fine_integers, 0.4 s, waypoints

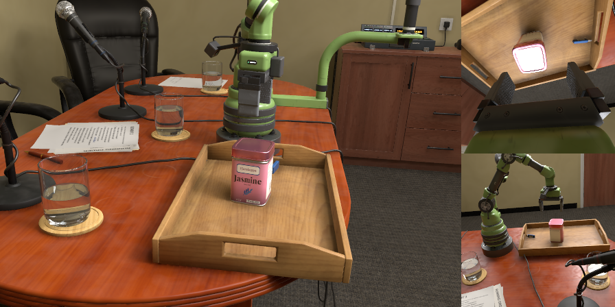R 323 37 953, -1 -2 -100, -99 16 1, 94. Camera 1222 101 1171, -93 -11 -34, -13 99 3
32333,3731,95311,20204,-23785,120,9393

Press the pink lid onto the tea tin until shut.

done
